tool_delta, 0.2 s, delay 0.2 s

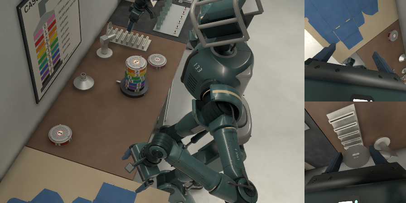R 6 1245 1639, -25 96 9, -36 0 -93, 78. L 32 1127 679, -36 93 9, -42 -25 87, 110. Base. Camera 2141, 6 74 66, 100 -9 0

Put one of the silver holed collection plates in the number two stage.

R507538463501532516494 L500500500 B500500500
